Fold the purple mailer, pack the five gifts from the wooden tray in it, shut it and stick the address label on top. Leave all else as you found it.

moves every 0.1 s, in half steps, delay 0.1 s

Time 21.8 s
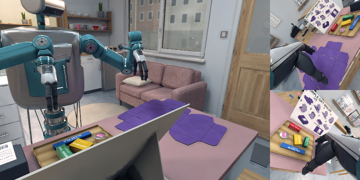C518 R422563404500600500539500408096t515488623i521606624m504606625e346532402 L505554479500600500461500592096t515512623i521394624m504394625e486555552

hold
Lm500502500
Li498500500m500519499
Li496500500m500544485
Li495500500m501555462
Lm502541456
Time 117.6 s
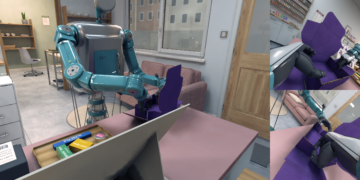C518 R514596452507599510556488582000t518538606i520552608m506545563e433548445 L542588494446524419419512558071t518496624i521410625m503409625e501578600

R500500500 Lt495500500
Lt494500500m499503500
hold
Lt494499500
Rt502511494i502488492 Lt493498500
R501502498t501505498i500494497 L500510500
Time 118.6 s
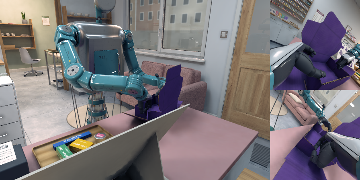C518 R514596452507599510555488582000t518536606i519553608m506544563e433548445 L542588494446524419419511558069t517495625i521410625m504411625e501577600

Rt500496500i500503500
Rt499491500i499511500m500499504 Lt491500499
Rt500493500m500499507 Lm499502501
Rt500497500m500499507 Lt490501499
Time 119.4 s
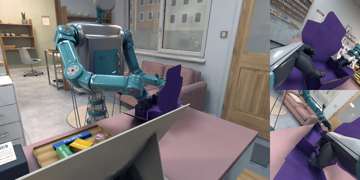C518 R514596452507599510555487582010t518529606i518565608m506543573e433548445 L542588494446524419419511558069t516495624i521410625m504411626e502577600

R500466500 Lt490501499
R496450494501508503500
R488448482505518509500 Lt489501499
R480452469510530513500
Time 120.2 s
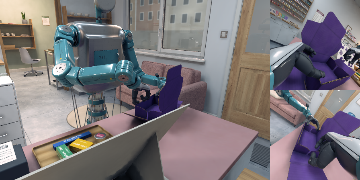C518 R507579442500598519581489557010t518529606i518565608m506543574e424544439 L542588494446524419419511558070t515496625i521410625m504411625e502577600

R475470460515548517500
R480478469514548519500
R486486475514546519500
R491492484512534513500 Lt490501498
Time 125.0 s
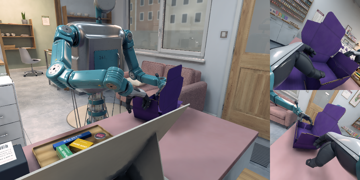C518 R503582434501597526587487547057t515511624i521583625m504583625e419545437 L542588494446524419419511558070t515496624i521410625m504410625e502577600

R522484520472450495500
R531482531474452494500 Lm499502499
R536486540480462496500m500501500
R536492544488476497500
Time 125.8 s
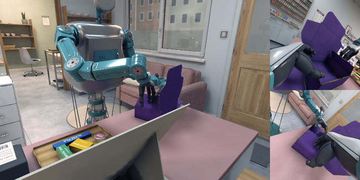C518 R514579447500600500554500584055t515511624i521581625m504582625e437539442 L542588494446524420419511558070t515496624i521410625m504411624e502577600

R513532520i500504500m500502501
R505518509 Lt496499499i500502500m500502500
Ri500504500 Lt499490500i500508501m500504500
Ri500501500 Lt500478498i500515500m500508499
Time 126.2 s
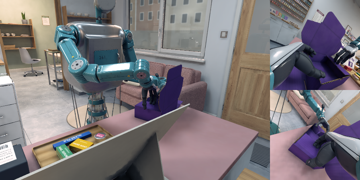C518 R517585452500600500554500584057t515511624i521583625m505583625e439542445 L542588494446524420419511558069t516495625i521412625m505410625e502577600

Ri500499500 Lt500474497i500516499m499510499
Rm499502500 Lt499486498i500506499m499506499
R503508499t500505500i500495500m499495500 L500508500t498503500i500495500m499500500
R506520500i500495500 L500510500t497512502i500490501m499497501
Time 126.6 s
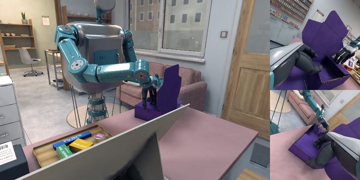C518 R517585452500600500554500584057t515511624i521583625m505583625e439542445 L542589494446524419419511558036t518473623i521427625m505417624e501578600

R508530501t500505500i500495500m500495500e507500505 Lt497514502i500491501m499497501
R506532500t500504500i500495500m500495500 L500512500t495512501m499498501
R503530499t500504500i500495500m500495500 Lt495510500i500496500m499499500
R500534500t500504500i500495500m500495500 Lt494509500m498499500
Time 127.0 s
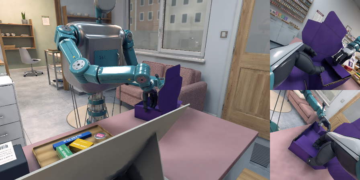C518 R518590452500600500554500584046t515516624i521577625m504578625e440542446 L542589494446524419419512558054t521483625i521416626m506413625e501578599

R499534497t500504500i500495500m500495500 L497514501t494509500i500497500
R497534497t500504500i500495500m500501500
R496532494t500504500i500501500 Lt494508499m498500500
R496530494t500504500
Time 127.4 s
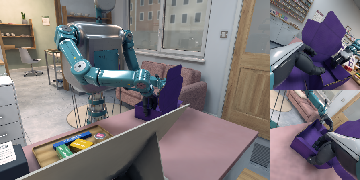C518 R518596452501600500554500584036t515521624i521571625m504573625e440544447 L542589493446524419419512558059t521487625i521413626m506411625e501578599

R497526492t500505500
R497520492t500505500 Li500499500m498500500
R498514495t500505500
R498508495t500504500 Lt494507500
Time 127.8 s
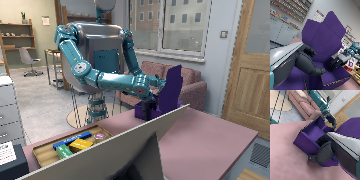C518 R517601451500600500554500584034t515526624i521574625m504575625e440545448 L542589493446524419419512558061t522488625i521412626m506411625e501578599

R496504494495500496500t500504500
R494502493488500482500t500504500i500499500
R491502494482502474500i500499500
R491500494480502469500t500504500i500499500
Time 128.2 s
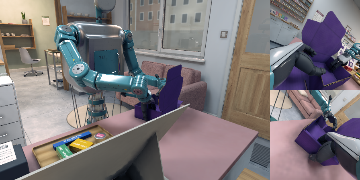C518 R517602450506600496554500584029t516531625i521575625m504576625e436547447 L542589493446524419419512558063t522489625i521412626m506411625e501578599

R491500494480500469500t500504500i500499500m500500501
R493500495478500468500i500499500m500499500
R493500495479500470500t499504500i500499500m500499500
R493500495482500474500t499504500
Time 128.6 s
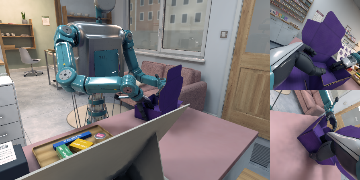C518 R516601449531593480554500584028t516536625i522579626m504578626e419555445 L542589493446524419419512558063t522490625i521412626m506411625e501578599

R496500494487500480500i499499500
R500498496t500504500i499499500
R501498496497500497500t500504500
R501498496i500500499
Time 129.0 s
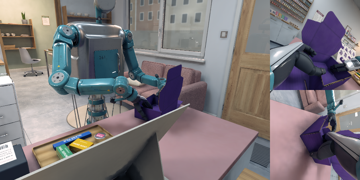C518 R515601449541587473554500584025t515540625i521581626m504578626e414556445 L542589493446524419419512558063t522490625i521412626m506411625e501578599

Rt501513494i500490498m500493498
Rt503527486i499479496m500488497
Rt506537476i499470492m500483494
Rt505535478i499472493
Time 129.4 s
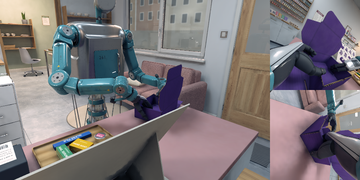C518 R515601449542587473554500584019t515543623i521578625m504576625e414556445 L542589493446524419419512558064t522490625i521412626m506411625e501578599

Rt505535478m501485495
Rt505528483m501490498
Ri500483495
R503498503
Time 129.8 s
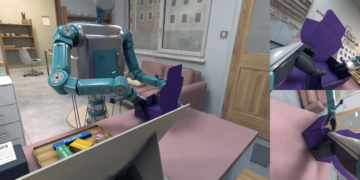C518 R515601448542587473554501584003t516550621i521568623m504569623e414556445 L542589493446524419419512558066t522492625i521412626m506410625e501578599

R505496504
hold
hold
hold
R502506507494500489500
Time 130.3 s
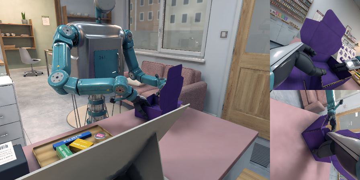C518 R515600448542587473554501584003t516551621i522568624m505569624e414556445 L542589494446524419419512558066t522492625i521412626m506410625e501578599

R500510506485500477500
R499512508483500472500
R500512506482500474500t504530481i499480494m500487495
R500516506488500482500
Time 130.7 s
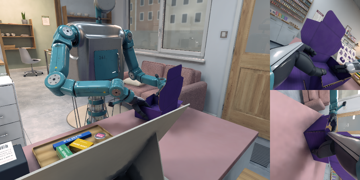C518 R515601448552578466554500584003t517550621i522568624m505569624e408559446 L542589493446524419419512558066t522492625i521412626m506410625e501578599

R500524504
R500530504t504533479m500489496
R500534504
hold
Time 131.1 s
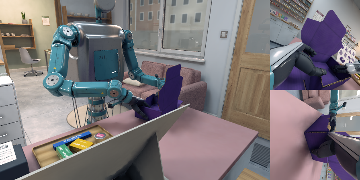C518 R515601448555576465555499583003t517550622i522567624m505568624e407560447 L542589494446524419419512558066t522492625i521412626m506410625e501578599

hold
hold
L502490501t493493499i500508499m498508500
L504468506t494480497i500517498m498513499
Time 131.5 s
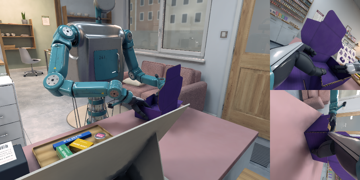C518 R515601448554576465556499583003t517550622i522568624m505569625e407560447 L542589494446524419419512558065t522491625i521412626m506411625e501578600

L519464527507500498500t498465492i500526496m499516498
L535474553514498497500t499505500i500497500m500499500
L547484577519496497500m500494501
L543492571517496496500
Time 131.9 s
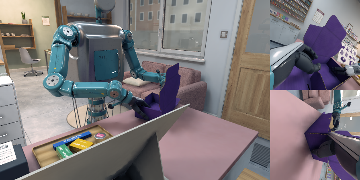C518 R515602449556575464555499583003t516550622i522568624m505569625e407560447 L546583500447529421419509558025t517468621i521431624m504424624e505575607

L523498535
L507500505
hold
R501502498500500500500 L501502498
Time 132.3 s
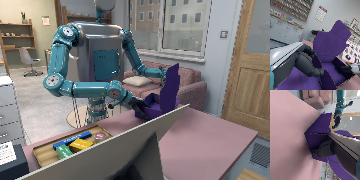C518 R516602449556574464555499583003t516550622i522568624m505569625e407560448 L551582510449536422418506557056t515489624i521417625m504417625e508571615

hold
hold
hold
hold
